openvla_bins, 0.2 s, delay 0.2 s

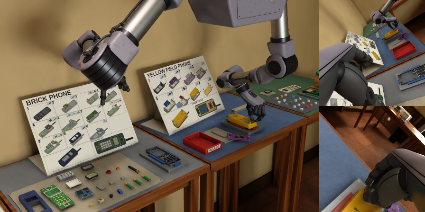R 435 55 1787, 3 93 37, 83 18 -52, 12, tips 15 33 124, 22 60 126, 5 60 125, -11 40 67, -27 38 60. L -162 -40 1423, 16 88 45, -64 45 -63, 96, tips 15 12 123, 26 -105 124, 5 -106 125, -16 -106 122, -40 -102 103. Base. Camera 767, -3 -93 -36

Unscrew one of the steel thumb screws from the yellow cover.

128 128 128 128 121 125 0 128 125 127 129 130 128 128 125 127 128 128 128 128 128 128 128 128 128 128 128 128 255 128 128 128 128 128 128 128 128 128 128 128 128 128 128 128 128 128 128
